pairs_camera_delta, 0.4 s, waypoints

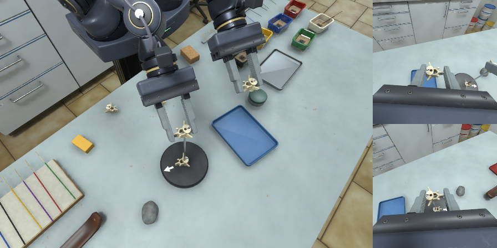R -9 16 447, 29 93 21, -92 34 -22, 39. L 139 -89 483, 32 94 13, -91 34 -22, 39. Camera 611, 2 -50 -87

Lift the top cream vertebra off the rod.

R: position x=-2 y=+52 z=+90 rotation rx=-0.1 ry=+0.0 rz=+0.0 grip=-5 | L: position x=+1 y=+0 z=+0 rotation rx=-0.1 ry=+0.0 rz=+0.0 grip=-5
